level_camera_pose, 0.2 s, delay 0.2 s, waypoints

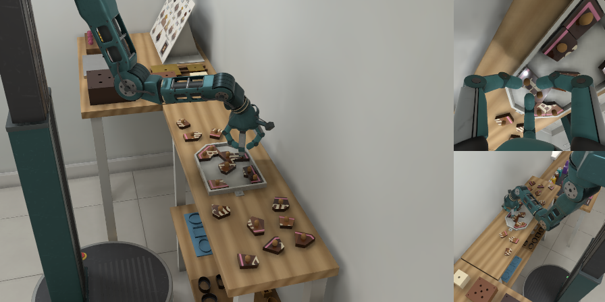R 69 817 1270, 0 100 0, -91 0 -42, 26, tips 0 -22 136, 19 11 136, -18 11 136. Base. Camera 856, 1 54 84, 100 -3 0
R517704568500600500409500458026t500500500i500500500m500500500 B500500500

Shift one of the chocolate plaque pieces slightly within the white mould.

R522703551500600500407500464028 B499500500
